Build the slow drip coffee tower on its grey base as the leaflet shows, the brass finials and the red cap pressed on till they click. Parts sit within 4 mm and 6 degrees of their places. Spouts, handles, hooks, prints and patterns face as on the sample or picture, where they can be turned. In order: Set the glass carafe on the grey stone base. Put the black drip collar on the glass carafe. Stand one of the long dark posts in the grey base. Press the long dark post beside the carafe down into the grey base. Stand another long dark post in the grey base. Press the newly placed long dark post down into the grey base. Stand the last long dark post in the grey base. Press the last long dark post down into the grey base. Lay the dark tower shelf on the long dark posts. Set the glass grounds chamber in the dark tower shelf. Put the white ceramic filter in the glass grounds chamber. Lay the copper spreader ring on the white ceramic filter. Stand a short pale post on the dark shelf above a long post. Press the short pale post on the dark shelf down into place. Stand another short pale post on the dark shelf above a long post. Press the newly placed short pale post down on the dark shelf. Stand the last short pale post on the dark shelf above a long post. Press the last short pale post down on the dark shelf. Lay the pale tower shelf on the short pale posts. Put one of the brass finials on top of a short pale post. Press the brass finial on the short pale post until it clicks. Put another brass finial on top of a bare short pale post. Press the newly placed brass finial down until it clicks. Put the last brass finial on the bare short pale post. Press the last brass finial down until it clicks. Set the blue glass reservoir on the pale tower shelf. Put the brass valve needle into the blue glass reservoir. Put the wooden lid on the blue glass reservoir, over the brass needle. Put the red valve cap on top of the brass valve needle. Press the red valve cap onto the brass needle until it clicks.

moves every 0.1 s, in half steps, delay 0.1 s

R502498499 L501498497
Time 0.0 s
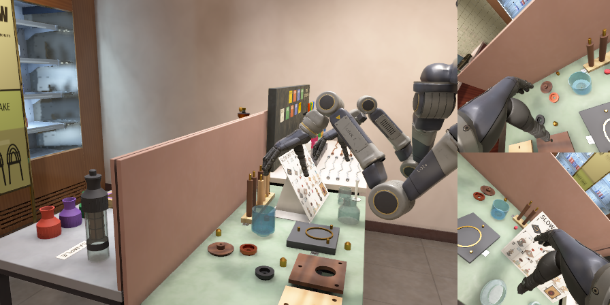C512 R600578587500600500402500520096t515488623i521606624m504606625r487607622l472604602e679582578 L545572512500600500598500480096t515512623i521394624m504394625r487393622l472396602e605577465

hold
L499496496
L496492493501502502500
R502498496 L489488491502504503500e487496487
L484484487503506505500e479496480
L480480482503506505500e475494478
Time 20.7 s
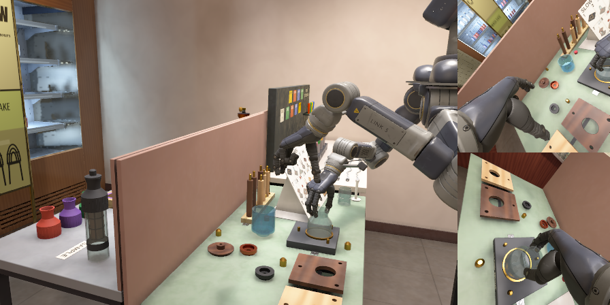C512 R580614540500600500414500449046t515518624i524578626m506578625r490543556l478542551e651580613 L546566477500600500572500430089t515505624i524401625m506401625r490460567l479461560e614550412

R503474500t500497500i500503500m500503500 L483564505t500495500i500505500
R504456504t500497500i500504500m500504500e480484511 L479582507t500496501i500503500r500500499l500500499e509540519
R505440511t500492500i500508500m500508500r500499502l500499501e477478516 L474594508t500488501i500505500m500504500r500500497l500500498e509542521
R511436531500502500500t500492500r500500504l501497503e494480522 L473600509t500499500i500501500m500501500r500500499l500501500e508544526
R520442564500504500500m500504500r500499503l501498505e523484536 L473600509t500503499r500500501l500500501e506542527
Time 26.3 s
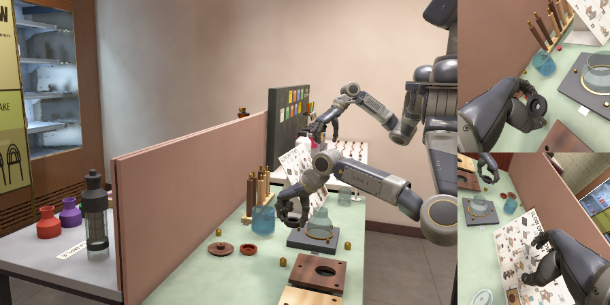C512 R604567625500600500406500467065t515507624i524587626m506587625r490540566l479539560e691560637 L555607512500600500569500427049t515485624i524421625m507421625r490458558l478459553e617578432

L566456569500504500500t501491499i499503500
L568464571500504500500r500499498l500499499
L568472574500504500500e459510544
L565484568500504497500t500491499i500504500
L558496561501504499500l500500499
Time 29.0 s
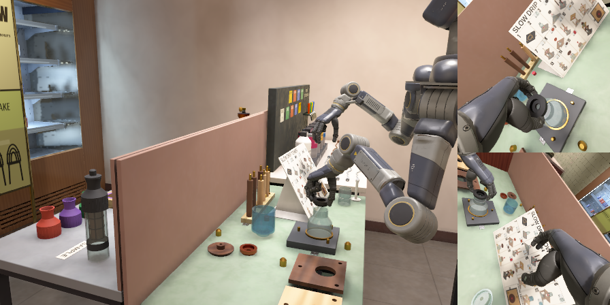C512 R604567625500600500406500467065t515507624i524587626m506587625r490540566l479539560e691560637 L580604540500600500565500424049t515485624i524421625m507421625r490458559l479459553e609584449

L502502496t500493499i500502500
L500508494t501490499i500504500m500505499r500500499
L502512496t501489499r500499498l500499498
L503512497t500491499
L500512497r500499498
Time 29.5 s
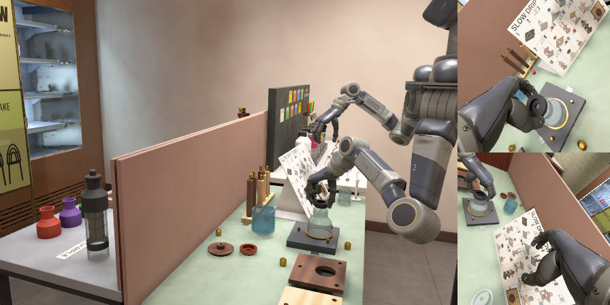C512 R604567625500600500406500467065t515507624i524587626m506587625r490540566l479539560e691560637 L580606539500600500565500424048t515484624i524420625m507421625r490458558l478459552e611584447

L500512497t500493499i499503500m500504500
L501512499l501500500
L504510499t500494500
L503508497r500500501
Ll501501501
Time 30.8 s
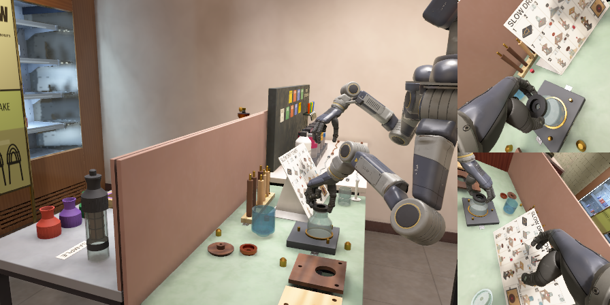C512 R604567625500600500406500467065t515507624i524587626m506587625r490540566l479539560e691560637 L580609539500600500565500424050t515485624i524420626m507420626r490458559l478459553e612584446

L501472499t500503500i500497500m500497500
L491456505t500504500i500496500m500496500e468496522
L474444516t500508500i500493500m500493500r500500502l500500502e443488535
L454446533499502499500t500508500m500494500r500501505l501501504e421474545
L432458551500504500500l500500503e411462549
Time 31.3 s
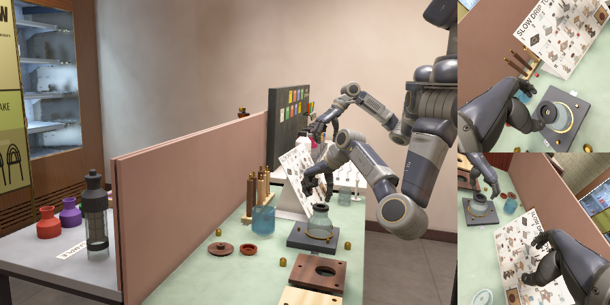C512 R604567625500600500406500467065t515507624i524587626m506587625r490540566l479539560e691560637 L574598543501600499564499423065t515493624i524413626m507413626r490459560l478460555e600581454

L419468560501504501500r500501505l500500503e415454550
L418472562501504501500r500501503l500500502e424452551
L417470560501504501500r500500502e434450552
L417470560501504501500r500500501e444448554
L415474562501504501500r500500501l501500501e452446554
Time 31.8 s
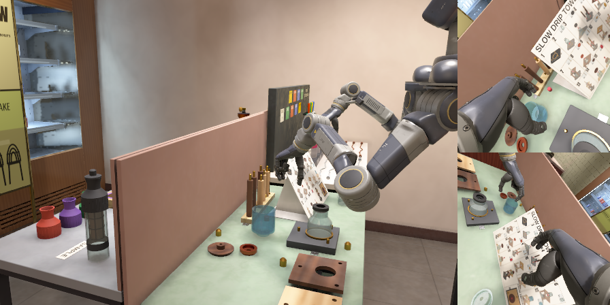C512 R604567625500600500406500467065t515507624i524587626m506587625r490540566l479539560e691560637 L549589563501600499561499420069t515496624i524412626m507412626r490460565l478460558e579567469

L414478560501504501500e459448558
L415482559501504501500e466450560
L417488558503504503500l500501501e475452563
L424494551503504503500
L437502541
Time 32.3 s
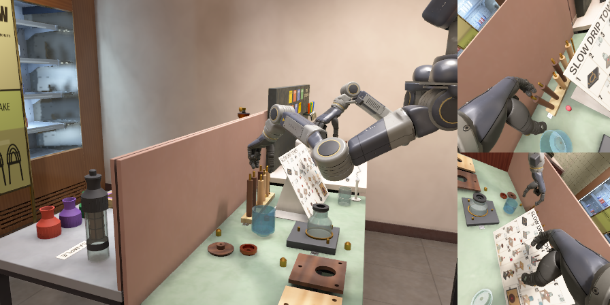C512 R604567625500600500406500467065t515507624i524587626m506587625r490540566l479539560e691560637 L529585579501600500557499418069t515496624i524412626m507411626r490460566l479461559e571553486

L456512526
L477520508500500503500
L489520497
hold
hold
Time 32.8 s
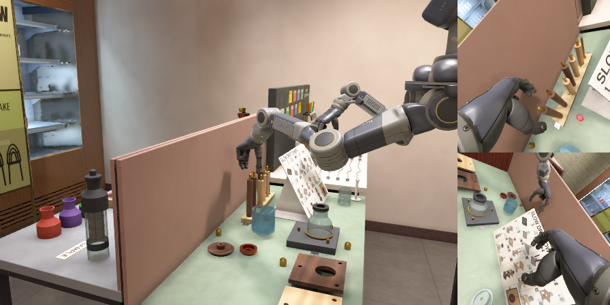C512 R604567625500600500406500467065t515507624i524587626m506587625r490540566l479539560e691560636 L522588583500600500557500418069t515496624i524412626m507411626r490460566l479461559e571551492

hold
hold
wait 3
L500508497t500491500i500507500m500508500
L500520497t500488500i500511500m500512500
L501526499t500488500i500511500m500512500
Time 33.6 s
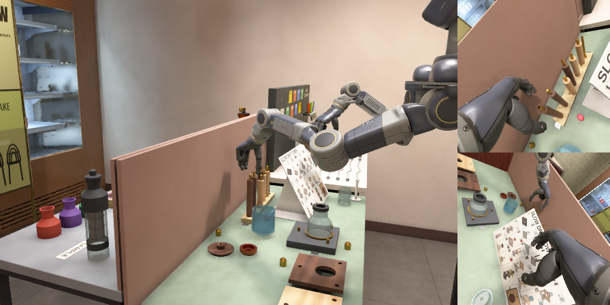C512 R604567625500600500406500467065t515507624i524587626m506587625r490540566l479539560e691560636 L522590582500600500557500418061t515492624i524415626m507415626r490460566l479461559e571552492

L501526499t500489500i500512500m500512500
L501526499t500491500i500506500m500506500
L501526499t500498500i500506500m500505500
L503526497t500497500
L503526497i499503499m500503499
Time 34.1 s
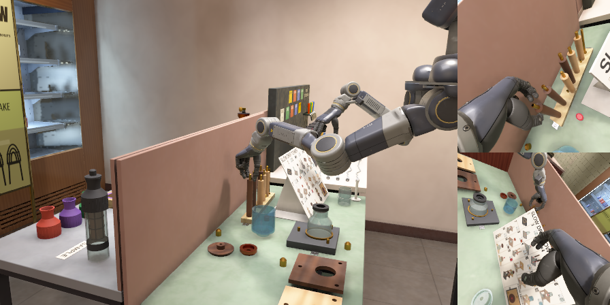C512 R604567625500600500406500467065t515507624i524587626m506587625r490540566l479539560e691560636 L522598583500600500557500418034t515479624i524429626m507429626r490460566l479461559e573555492

L500522497t501490498i499506499m500506498r500500498l500500498
L500518497t500498500i500501500m500500499r499500500l501500500
Li500499500r500500501l500500501
L503500497m500497501r500500501
hold
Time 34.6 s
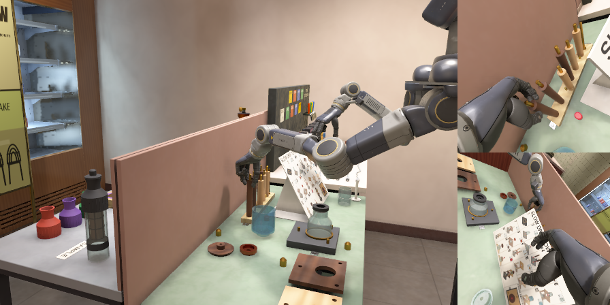C512 R604567625500600500406500467065t515507624i524587626m506587625r490540566l479539560e691560636 L522603583500600500557500418028t515475624i523431625m507431625r490460566l479461559e574557492

hold
hold
hold
hold
hold
hold
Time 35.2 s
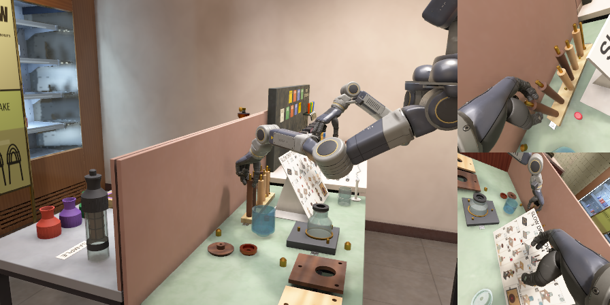C512 R604567625500600500406500467065t515507624i524587626m506587625r490540566l479539560e691560636 L522602583500600500557500418030t515476625i523431625m507430625r490460566l478461560e574557492

hold
Lt500494500i500504500m500505500
hold
Lt500494500m500505500
Lt500496500i500504500m500505500
hold
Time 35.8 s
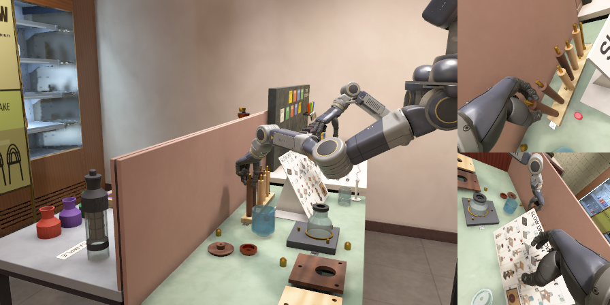C512 R604567625500600500406500467065t515507624i524587626m506587625r490540566l479539560e691560636 L522602583500600500557500418019t515470625i523436625m507436626r490460566l478461560e574557492

Lt500498499i500499500m500501499
Lt501491497i500501499m499503498r500500499l501500499
Lt501484495i499504498m499506497r500500497l501500497
L500492497t501482494i499508498m499509496
L500480497t501482494i499508498m500510496r500500497l501500497
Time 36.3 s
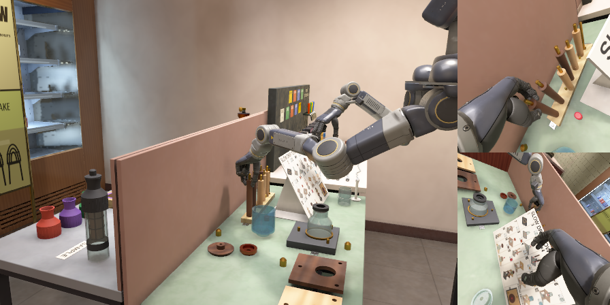C512 R604567625500600500406500467065t515507624i524587626m506587625r490540566l479539560e691560636 L522601583500600500557500418016t516467624i523436625m506436625r490460564l479461557e574557492

L503468497t500486496m500509497r500500497l501499497e490484498
L503462497t500489497i499505499m500507498r500500497e487480498
L504456496r500500497l500500498
L506450494r500500497l500500498
L516442482500502500500t500488496m500507497l500500498
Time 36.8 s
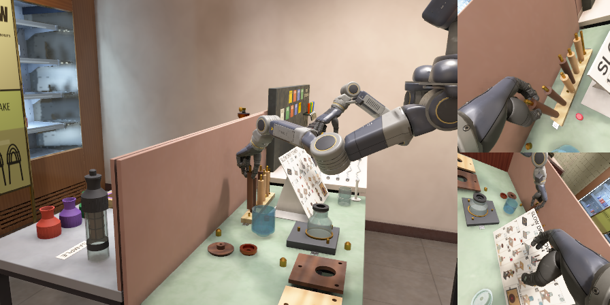C512 R604567625500600500406500467065t515507624i524587626m506587625r490540566l479539560e691560637 L522591582500600500557500418016t516467624i523436625m506436625r490460560l479460554e571553491

L533436465500504500500t500486496i499506498m500508497r500499498l500499498
L552442450500504500500t500485495i499507498r500499498
L568456438500504500500m500509496l500499499e501514441
L575472431499506499500r500499499l500499499e509522434
L578488428499506499500e517532437
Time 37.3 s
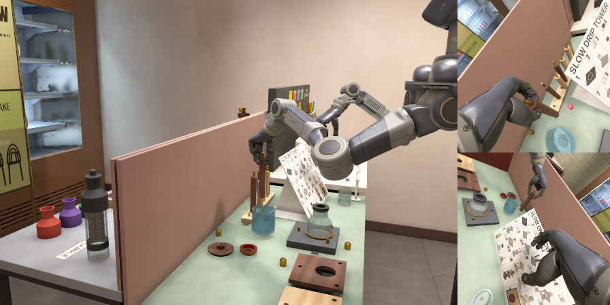C512 R604567625500600500406500467065t515507624i524587626m506587625r490540566l479539560e691560636 L537578569499600500554501416016t515467624i523436625m506437625r490459557l478459552e571556476

L578502428500506497500r499499499l500499499e527540438
L577510430500506497500e534542440
L572520434499506499500e541542444
L564532442r500498499e545542452
L549540456499504499500
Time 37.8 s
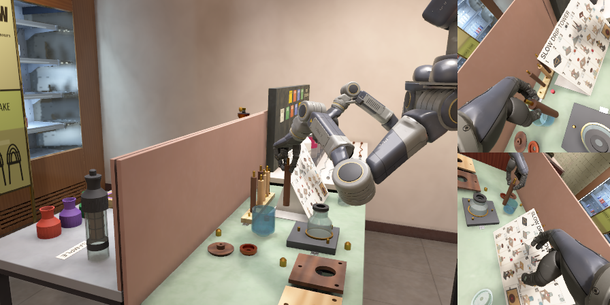C512 R604567625500600500406500467065t515507624i524587626m506587625r490540566l479539560e691560637 L557582551499600500550501413016t515467624i523436625m506437625r490458556l478458551e582568460

L532542472
L519538485t500487496i500505498m500507497
L510528493t500490497i500504499m500506498
L503516497
Lt500489497
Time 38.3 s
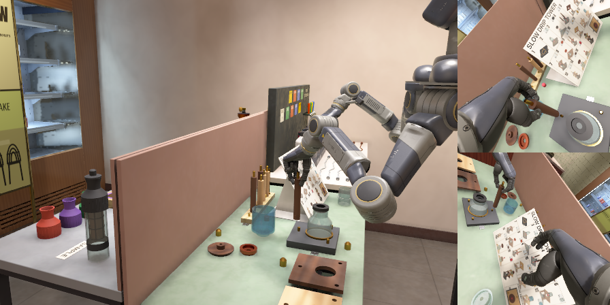C512 R604567625500600500406500467065t515507624i524587626m506587625r490540566l479539560e691560637 L561591547500600500549500413016t515468624i524436625m506436625r490457556l478458551e590574456

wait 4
Lt500491497
hold
hold
L510508493501502501500
L516518490504502502500t500489497
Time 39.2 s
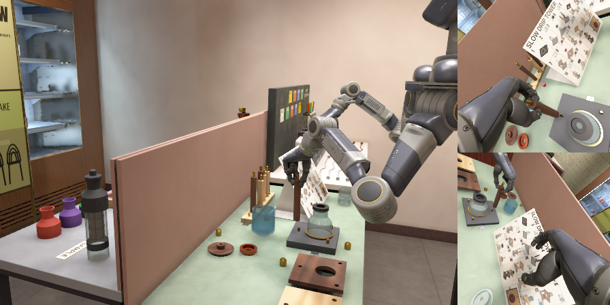C512 R604567625500600500406500467065t515507624i524587626m506587625r490540566l479539560e691560637 L562592546500600500548500412016t515468624i524436625m506436625r490457556l478458551e591575455

L516520490504500502500
L513518493504500502500
L507516496501500501500
L503510497
L501508499
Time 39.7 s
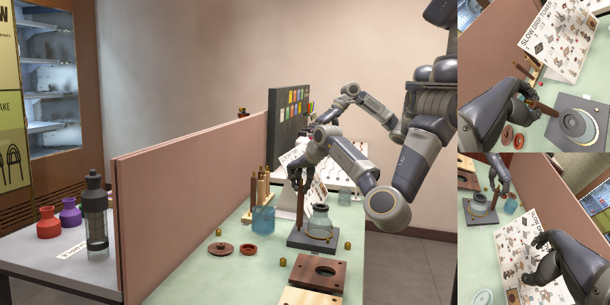C512 R604567625500600500406500467065t515507624i524587626m506587625r490540566l479539560e691560637 L564597545499600503548503412016t515468624i524436625m506436625r490457556l478458551e598579453

L501508499
L501508499
L501508499
hold
Lt501488496i499506498m500508497
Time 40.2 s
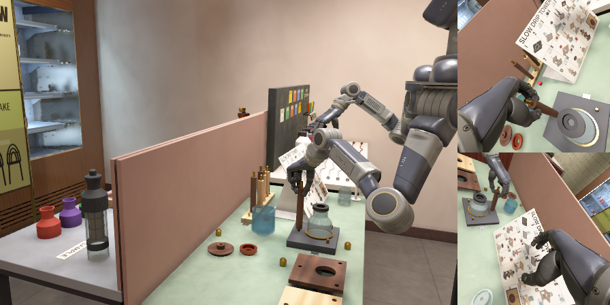C512 R604567625500600500406500467065t515507624i524587626m506587625r490540566l479539560e691560637 L564599545498600503548503412016t515468624i524437625m507436625r490457556l478458551e599580453

Lt501486496
Lt501484495i498507498m499509496
Lt501483494
Li499507498m499510496
Lt501487496i499506498m500507497
Lt500496499i500502499m500502499
L501496499t500501500i500499500m500499500
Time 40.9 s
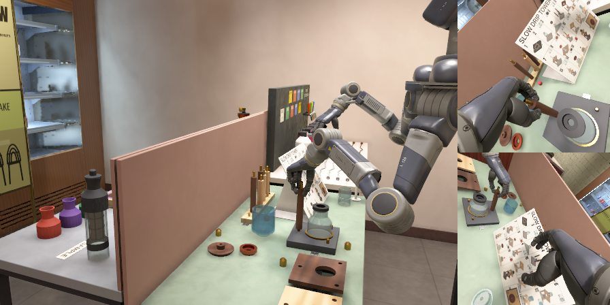C512 R604567625500600500406500467065t515507624i524587626m506587625r490540566l479539560e691560637 L564599545499600503548503412016t515468624i523436625m506436625r490457556l478458551e599580453

L501476499t500502500i500498500m500498500
L500452500t500503500i500497500m500497500e466476502
L496434507t500504500i500496500m500496500e447464509
L491434517t500513500i500488500m500489500r500502504l500502504e440460521
L484458529497500497500t500515500i500488501m500487500l500501503
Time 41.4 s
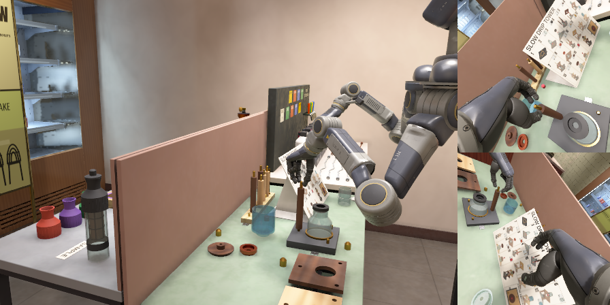C512 R604567625500600500406500467065t515507624i524587626m506587625r490540566l479539560e691560637 L563586547498600503548503412029t515474624i523430625m506430625r490457556l478458551e588573456

R501498499 L479486536494500497500r500502507l501502506
L487502527t500506500r500500504l500500503
L496508510r500500503l500500503
L500508500i500499500r500500502l500500502
L500506497r500500502
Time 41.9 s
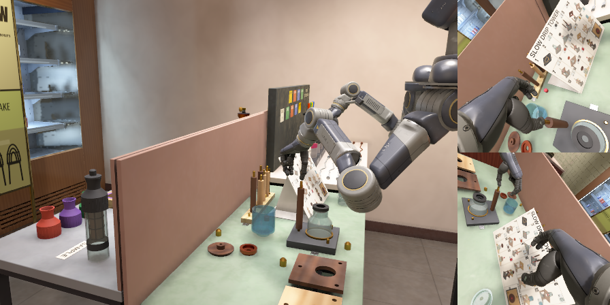C512 R604567625500600500406500467065t515507624i524587626m506587625r490540566l479539560e691560637 L560586553500600500548500412050t515486624i523421626m506420625r490459563l478460557e583570461

L500508497r500500502
L500512497r500500502l501500501
L503516497
L503522497r500501501
L500528497l500501501
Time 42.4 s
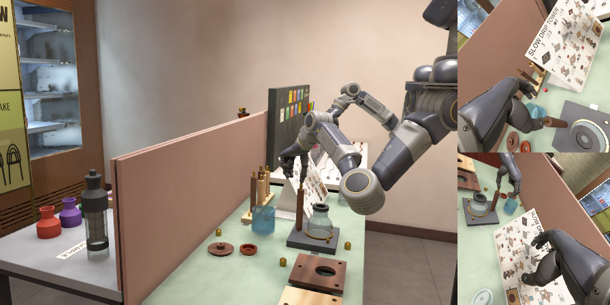C512 R605567625500600500406500467065t515507624i524587626m506587625r490540566l479539560e691560637 L560589553500600500548500412051t515486624i523420626m506420625r490459566l479460559e585571461

L500528497
L503526497t501499501
hold
hold
hold
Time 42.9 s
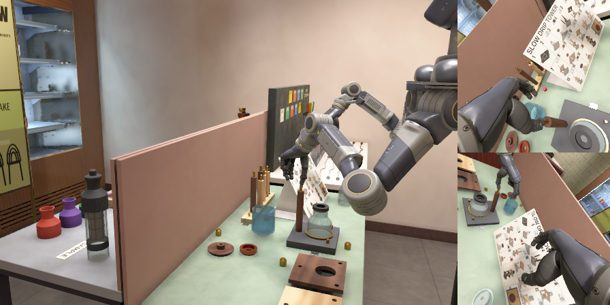C512 R605567625500600500406500467065t515507624i524587626m506587625r490540566l479539560e691560637 L560590553500600499548499412052t514488624i523420626m506420625r490460566l478461560e585572461

R485498493t500504500i500497500m500496500 L500510497t502498501
R468498487t500505500i500496500m500495500 L500494497t503497502
R447500476i500496500m500495500e459482517 L500470494
R431498469500498500500t500504500i500496500m500495500 L500448486
R420496463501496501500t500504500i500495500m500496500 L495446457t499500499e491480473
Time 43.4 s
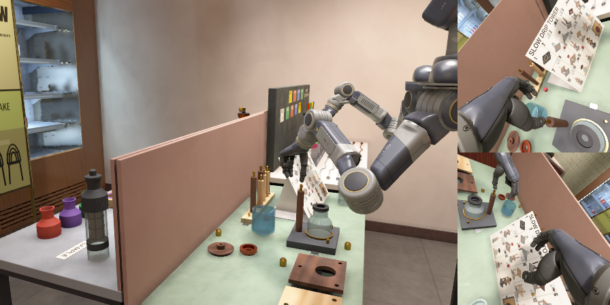C512 R593567621500600500406500466055t515512624i524582626m506581626r490540566l479539560e681556640 L559584552500600500548500412049t516485626i523420626m506420625r490460566l478461560e582569461

R410498458501496501500t500501500i500499500m500499500 L489456428t499501499
R406498457t501509499i500496499m500495499r500500499l500500499 L485470409
R406498457500498500500t500502500i500498500m500499500r499500500l500499500 L484482402
R405500458501496501500t500506499i500495499m500496499r500500499l500500499e411472494 L482484401
R405504461500496503500t500497500i500500501m500501500r500500501l500500501e414474485 L484484402
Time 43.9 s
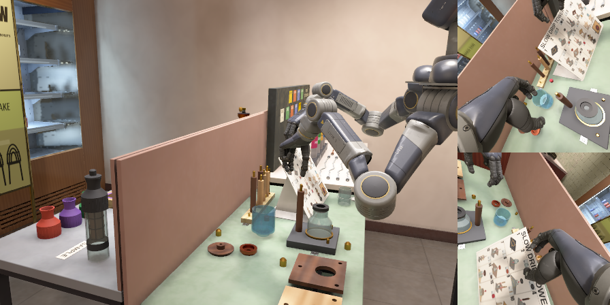C512 R567567610501600500407501463044t515518624i524577625m506577625r490540566l479539559e656549641 L555576528500600501548501412050t516486625i523420626m506420625r490460566l479461560e589570446

R408512461i500501500e417480477 L484486402
R410520461501496501500 L484486402
R412530463501496501500 L484484402e535494456
R413538464m500501500l500500499 L482484401e532490458
R422546467500498503500 L484486402e529492464
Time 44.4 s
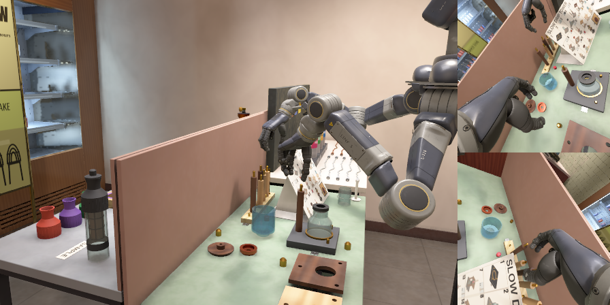C512 R541574599501600500408501460047t515515624i524578625m506578625r490540567l478539560e634545632 L550572501500600501548501412050t515486625i523420626m506420625r490460566l479461560e601569433

R431552472500496503500 L485486403e526490469
R447550479 L485484406e520486472
R465544486501498501500 L485486415e518486475
R483536494 L490488429
R494526500 L493490443
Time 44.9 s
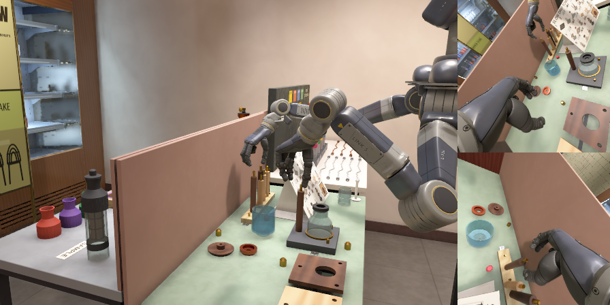C512 R527586593500600500409500458048t515515624i524578625m506578625r490540567l478539559e625547623 L545568476500600501548501412050t515486625i523420626m506420625r490460566l479461560e607567426

R500514503 L495492463
L498494477
L500498489
hold
hold
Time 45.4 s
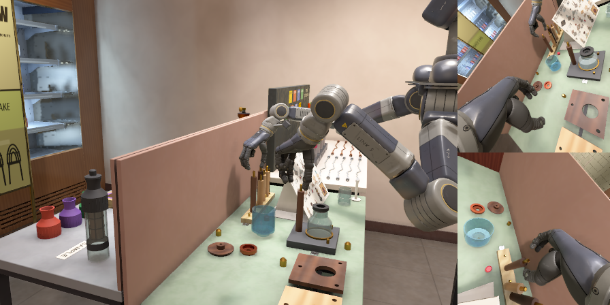C512 R527588594500600501409500458048t515515624i524578625m506578625r490540567l478539559e625548622 L544567470500600500548500412050t515486625i523420626m506420625r490460566l479461560e608566424

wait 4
L503498503
L504498504
hold
hold
hold
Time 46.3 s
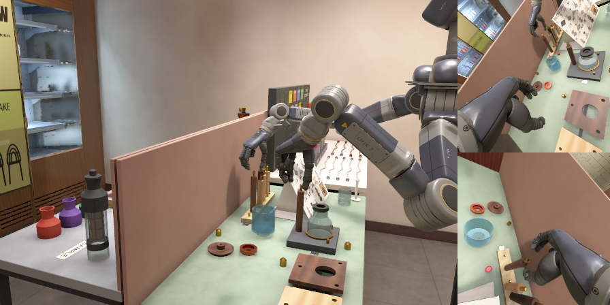C512 R527588594500600501409500458048t515515624i524578625m506578625r490540567l478539559e625548622 L544567470500600500548500412050t515486625i523420626m506420625r490460566l479461560e608566424

R503508500t500505500i500495500m500495500
R501522501
R503534503i500495500
R503540503t500504500i500495500m500495500
R503540500
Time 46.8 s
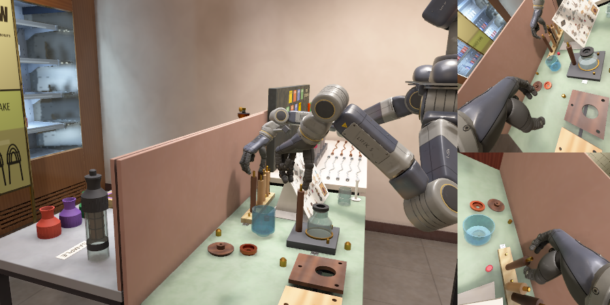C512 R526596594500600500409500458036t515521624i524571625m506572625r490540567l478539559e625551621 L544567470500600500548500412050t515486625i523420626m506420625r490460566l479461560e608566424

R503536500t500503500
R503528500t500503500i500498500r500500499
R503518500t500511498i499494499m500495499r500500497l501500498
Rt500502500i500499500m500499500r500500499l501500500
Rt499499500i500502500m500501500r500500501
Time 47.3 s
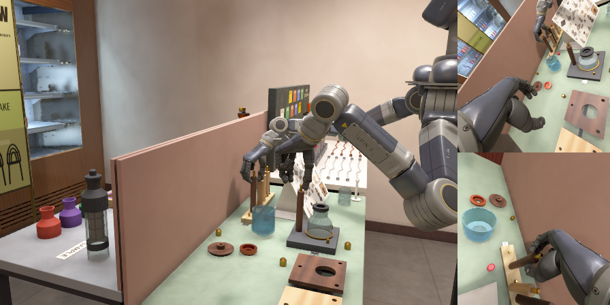C512 R526602594500600501409500458023t516529623i523566625m506567625r490540565l479539558e626554620 L544567470500600500548500412050t515486625i523420626m506420625r490460566l479461560e608566424

hold
R501500501l500500501
hold
R503498500
Rt500503500i500497500m500497500
Rt500504500i500496500m500496500
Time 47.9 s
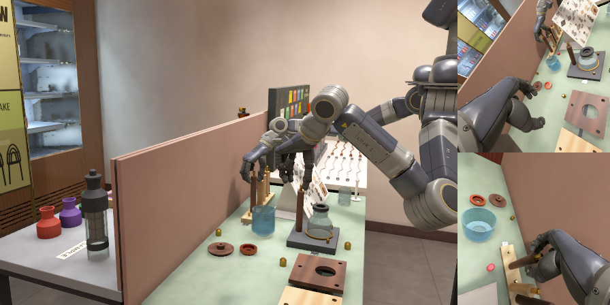C512 R526602594500600501409500458030t515525624i524569625m506569625r490540567l479539560e626554620 L544567470500600500548500412050t515486625i523420626m506420625r490460566l479461560e608566424

Ri500496500m500496500
Rt500503500i500496500m500496500
Rt500503500i500496500m500496500
Ri500496500m500496500
Rt500499500i500501500m500501500
Rt501506498i500498499m500498499r500500498l500500499
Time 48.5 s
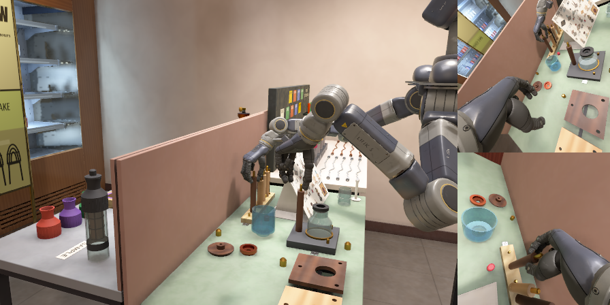C512 R526602594500600501409500458020t515529624i524563625m506564625r490540567l479539560e626554620 L544567470500600500548500412050t515486625i523420626m506420625r490460566l479461560e608566424

Rt501514496i499494498m500494497r500500497l500500497
Rt502519494i499491497m500491496l501500497
R503496500t501516495r500500497
R503486500t501510498i499495499m499493498r500500497l501501498
R504474502l501500498
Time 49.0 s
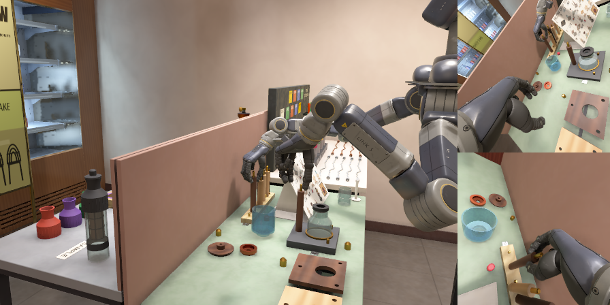C512 R526602594500600501409500458016t515532623i524562625m507563624r490540563l479539557e626554620 L544567470500600500548500412050t515486625i523420626m506420625r490460566l479461560e608566424

R504464502t501510497r500500497l500500498e496480510
R503458500t501512497i499494499m500493498r500500497l500500498
R504452496
R509446486i499493498r500501497l500501498
R519448459499498499500
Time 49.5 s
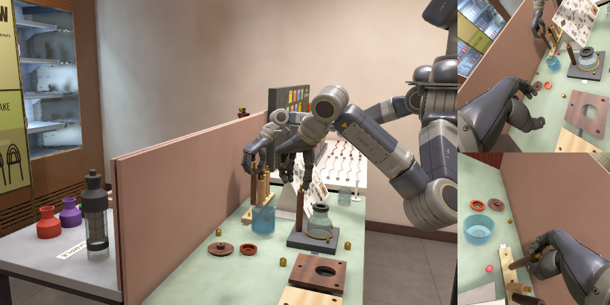C512 R527591593500600501409500458016t515531624i524562625m506563625r490540559l479540553e625549622 L544567470500600500548500412050t515486625i523420626m506420625r490460566l479461560e608566424

R530450436t501511497i499495498l500501498
R536454419500498500500t501512496r500501499e497488503
R540458412i499495498l500501499e493488498
R542460410500496500500t501513496r499501499e486488491
R540460409t501514496i499494498m500493497r499501499e482488487
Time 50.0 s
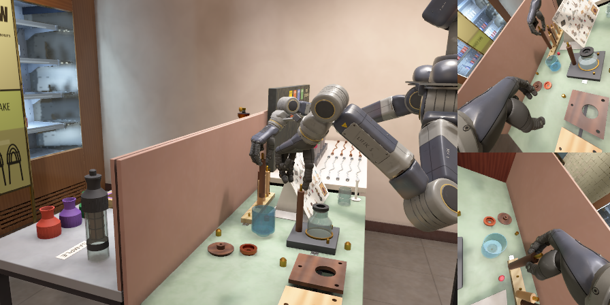C512 R536577570500600501410500456016t515531624i523562625m506563625r490541557l478542551e624546622 L544567470500600500548500412050t515486625i523420626m506420625r490460566l479461560e608566424

R539460410t501516496i499493498m500491497e476486481
R540462412500498500500t501516495i499492498m500491496r500501499e474480478
R542460410500496500500
R543462409499496499500t501514496i499493498
R549472412499496499500t501513496i499494498m499493497r500501500
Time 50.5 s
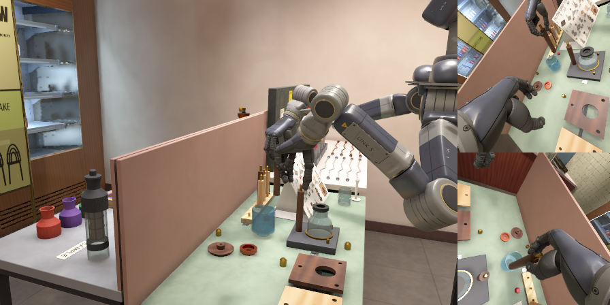C512 R546567547500600501411500454016t515531624i524561625m506563625r490542556l478542551e616540616 L544567470500600500548500412050t515486625i523420626m506420625r490460566l479461560e608566424

R560488418500496500500t500511496i499495498
R569512431500496500500t500510497m500494498e489506480
R578532445i499496499e500520489
R582550461497496500500t501514496i499494498m500493497e511534497
R578560472t501515495m500492496
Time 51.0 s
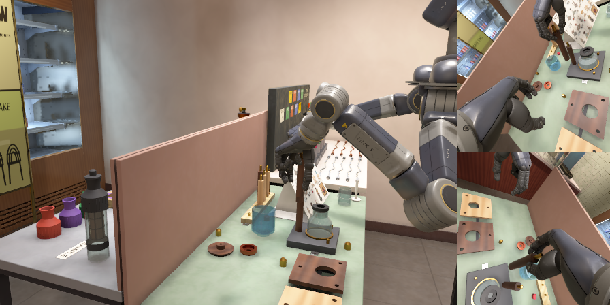C512 R564570527500600500413500451016t515531624i524561625m506563625r490543556l478542551e614544611 L544567470500600500548500412050t515486625i523420626m506420625r490460566l479461560e608566424

R571560482500498500500t501512496i499495498m500493497
R561556486t501510498i499496499m500495498
R544552491500498500500t501511497m499494498
R528546495t501513497i499495499
R514534497t501512496e510514502
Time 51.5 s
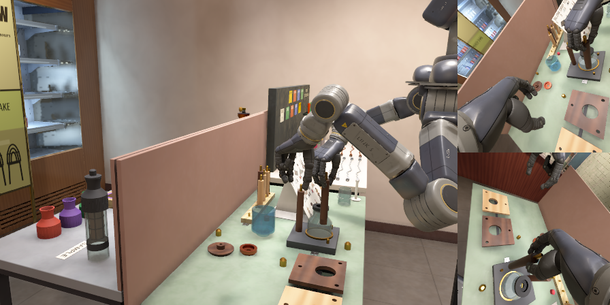C512 R580586523500600500414500449016t515531624i524561625m506563625r490543556l478542551e620555611 L544567470500600500548500412050t515486625i523420626m506420625r490460566l479461560e608566424

R506522500t501511497
R503510503t501510497i499495498
R501502501t501509498
hold
Ri499496499
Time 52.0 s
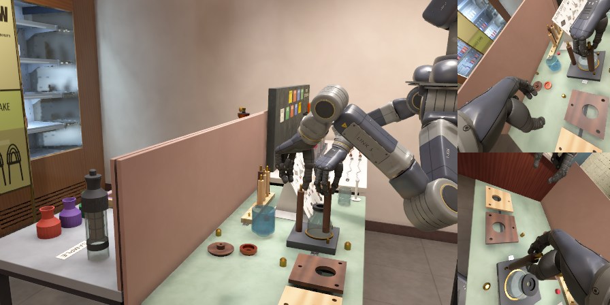C512 R581591523500600500414500449016t515531624i524561625m506563625r490543556l478542551e621556612 L544567470500600500548500412050t515486625i523420626m506420625r490460566l479461560e608566424

hold
hold
hold
R508508500503500500500m500495498
R516516499t500509498
